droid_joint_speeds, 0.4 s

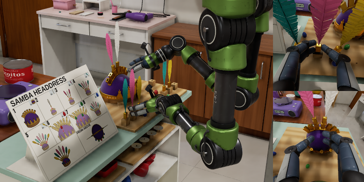R joints 14 -5 126 45 -77 58, 590 -258 181, 88 -13 -46, -5 -98 18, 21, tips 0 -19 145, 12 18 147, -12 19 147. L joints -44 -9 106 11 -26 94, 508 -98 63, 91 -10 -41, -11 -99 0, 12, tips 0 15 145, 12 -14 147, -12 -15 147. Torso joints 544. Base. Camera -159 1366 816, 38 -84 -39, -91 -41 0

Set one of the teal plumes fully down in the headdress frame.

[0.69, -0.42, 0.11, 0.54, -0.47, -0.48, 0.83, 0.000, 0.000, 0.000, 0.000, 0.000, 0.000, 0.000, 0.000, 0.000, -0.22, -0.04, 0.33, -0.42, -0.27, 0.36, 1.00, 0.000, 0.000, 0.000, 0.000, 0.000, 0.000, 0.000, 0.000, 0.000, 0.000, 0.000, 0.000, 0.000]
